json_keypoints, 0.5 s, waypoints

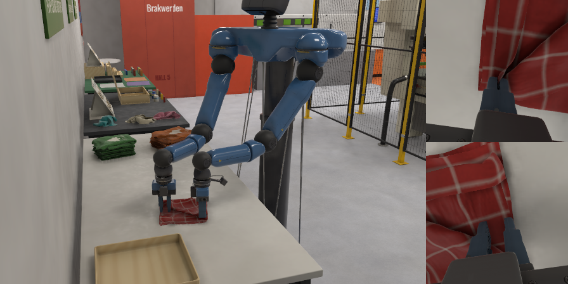R 619 -191 21, 0 0 -100, 56 -83 0, 21. L 590 -26 26, 6 4 -100, -83 -55 -7, 2. Base. Camera 1805 734 800, -82 -48 -31, -50 86 0
{"right": {"points": [619.1, -190.9, 140.8, 607.3, -173.5, 20.8, 630.1, -207.6, 20.7]}, "left": {"points": [583.4, -30.6, 145.4, 581.3, -32.4, 24.9, 599.5, -20.4, 26.4]}, "base": [0.0, 0.0, 0.000]}

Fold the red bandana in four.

{"right": {"points": [619.7, -191.4, 138.1, 608.0, -173.9, 18.1, 630.8, -208.0, 18.0]}, "left": {"points": [583.5, -30.5, 145.2, 581.6, -32.1, 24.7, 599.2, -20.5, 26.1]}, "base": [0.1, 0.2, 0.000]}
